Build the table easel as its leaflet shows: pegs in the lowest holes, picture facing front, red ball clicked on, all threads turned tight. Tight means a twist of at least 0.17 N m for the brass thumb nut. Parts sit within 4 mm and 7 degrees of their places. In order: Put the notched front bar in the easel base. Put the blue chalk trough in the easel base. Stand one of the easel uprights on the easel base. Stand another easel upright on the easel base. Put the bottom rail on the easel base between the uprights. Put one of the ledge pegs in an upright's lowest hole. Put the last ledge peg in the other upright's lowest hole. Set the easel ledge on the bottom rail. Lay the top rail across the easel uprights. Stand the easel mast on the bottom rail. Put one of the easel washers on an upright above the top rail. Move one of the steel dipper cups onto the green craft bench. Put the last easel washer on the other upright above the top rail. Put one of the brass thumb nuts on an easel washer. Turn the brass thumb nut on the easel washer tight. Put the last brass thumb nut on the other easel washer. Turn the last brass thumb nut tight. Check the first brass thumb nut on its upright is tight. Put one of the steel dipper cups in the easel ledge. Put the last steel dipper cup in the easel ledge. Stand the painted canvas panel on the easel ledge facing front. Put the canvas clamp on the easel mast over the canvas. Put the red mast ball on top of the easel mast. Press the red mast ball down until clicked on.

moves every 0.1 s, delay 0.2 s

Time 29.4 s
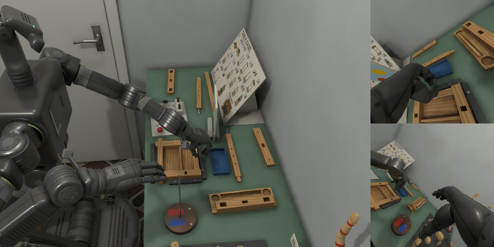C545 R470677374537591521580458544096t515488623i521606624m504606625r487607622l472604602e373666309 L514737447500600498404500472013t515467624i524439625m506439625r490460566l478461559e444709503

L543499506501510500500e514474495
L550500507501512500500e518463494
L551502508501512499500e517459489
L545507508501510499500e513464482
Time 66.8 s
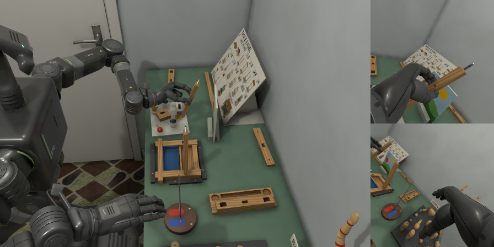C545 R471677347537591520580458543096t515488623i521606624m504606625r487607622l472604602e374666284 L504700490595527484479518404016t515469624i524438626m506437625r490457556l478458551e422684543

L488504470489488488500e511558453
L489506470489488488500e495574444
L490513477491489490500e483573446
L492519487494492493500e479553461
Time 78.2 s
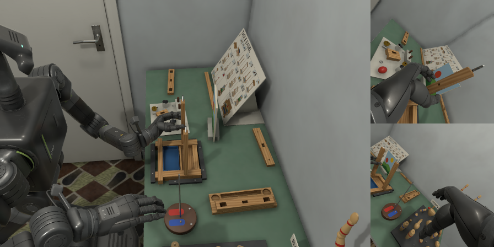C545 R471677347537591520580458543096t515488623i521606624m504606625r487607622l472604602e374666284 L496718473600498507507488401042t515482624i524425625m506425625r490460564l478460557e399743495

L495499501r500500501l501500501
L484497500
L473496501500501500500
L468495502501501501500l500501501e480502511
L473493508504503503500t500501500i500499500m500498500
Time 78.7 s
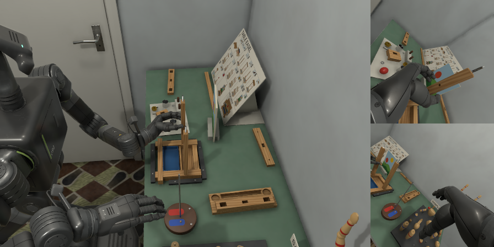C545 R471677347537591520580458543096t515488623i521606624m504606625r487607622l472604602e374666284 L493717473600498507507488401042t515482624i524425625m506425625r490460566l479460559e398744495

L487493517507506505500
L499494524510509507500t500503500i500496500m500496500
L505494526511510508500
L505495521508508507500
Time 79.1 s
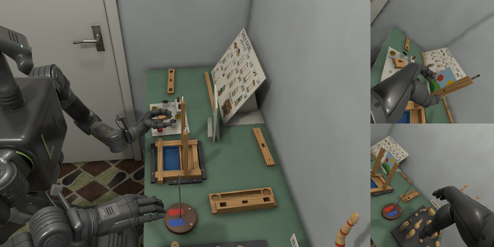C545 R471677347537591520580458543096t515488623i521606624m504606625r487607622l472604602e374666284 L483715476600502503503493400044t515483624i524424625m506424625r490460566l479461560e390743503

L503497511504505504500
hold
hold
hold
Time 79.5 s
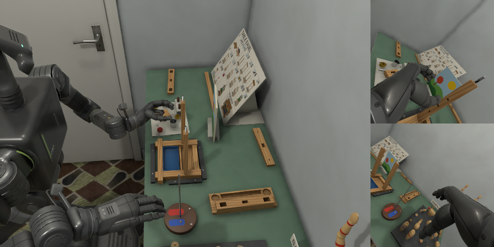C545 R471677347537591520580458543096t515488623i521606624m504606625r487607622l472604602e374666284 L484713483599511492492503400049t515485624i524421625m506421625r490460566l479461560e388738515

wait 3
L501500502
hold
hold
L501501501
hold
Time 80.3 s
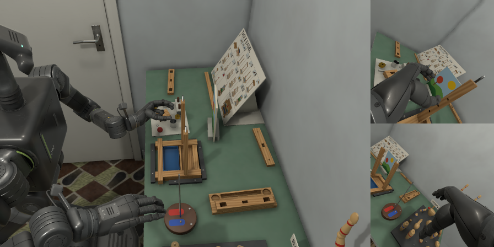C545 R471677347537591520580458543096t515488623i521606624m504606625r487607622l472604602e374666284 L484713483599511492492504400049t515485624i524421625m506421625r490460566l479461560e388738516

hold
B494507500
B485519501
B475532501
B469539501
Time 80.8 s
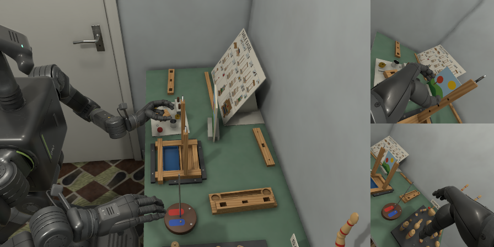C545 R471677347537591521580458543096t515488623i521606624m504606625r487607622l472604602e373666285 L484714483599511492492504400049t515485624i524421625m506421625r490460566l479461560e387738516

B467542501
B469539501
B476531501
B486518501
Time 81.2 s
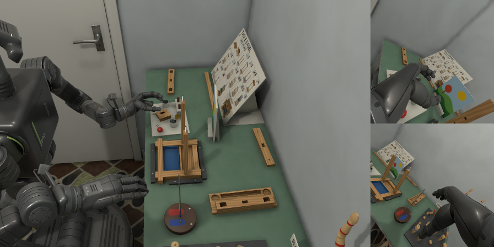C545 R457676364537591520579458544096t515488623i521606624m504606625r487607622l472604602e361666299 L470714500599511492492503400049t515485624i524421625m506421625r490460566l479461560e373738532

hold
hold
hold
hold
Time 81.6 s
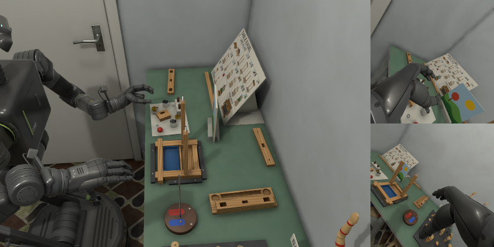C545 R449676373537591520579458544096t515488623i521606624m504606625r487607622l472604602e353666308 L462714509599511493492503400050t515485624i524421625m506421625r490460566l479461560e366738539

hold
hold
hold
hold
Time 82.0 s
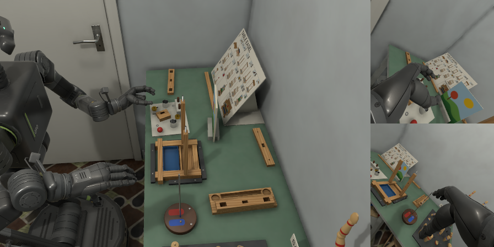C545 R451677371537591521580458543096t515488623i521606624m504606625r487607622l472604602e353666307 L463713507599511493492504400050t515485624i524421625m506421625r490460566l479461560e366738539

hold
hold
hold
L508497511504504504500
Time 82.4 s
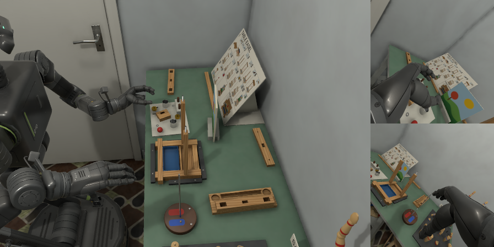C545 R450677371537591521580458544096t515488623i521606624m504606625r487607622l472604602e353666307 L463713507599511493492504400050t515485624i524421625m506421625r490460566l479461560e366738539

L516495521509509508500
L522492528512512511500
L523492528512512512500
L523491528512512512500e507460543
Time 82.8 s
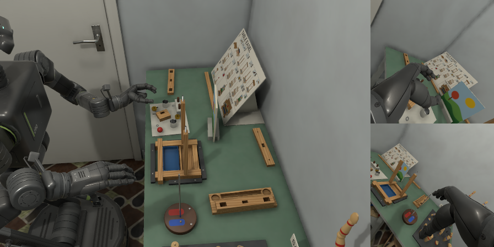C545 R450677371537591521580458543096t515488623i521606624m504606625r487607622l472604602e353666307 L465713510598516488487509401050t515485624i524421625m506421625r490460566l479461560e366735545

L522492527512512512500
L522492528512513512500
L523492527512513512500
L522492527512512512500
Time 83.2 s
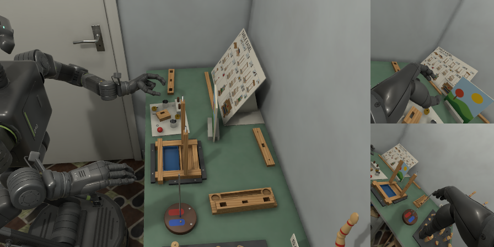C545 R450677372537591521580458544096t515488623i521606624m504606625r487607622l472604602e353666307 L474710520591534477469521407050t515485624i524421625m506421625r490460566l479461560e369720561

L522492526512512512500
L523492526512512512500
L522493526512512512500
L521494527512512512500
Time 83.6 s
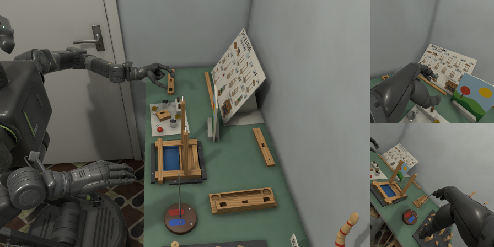C545 R450677372537591521580458544096t515488623i521606624m504606625r487607622l472604602e353666307 L482708531579552469450529419050t515485624i524421625m506421625r490460566l479461560e370704572

L520496527512512512500
L517498527512512512500
L514501528513513512500
L510506528513513512500
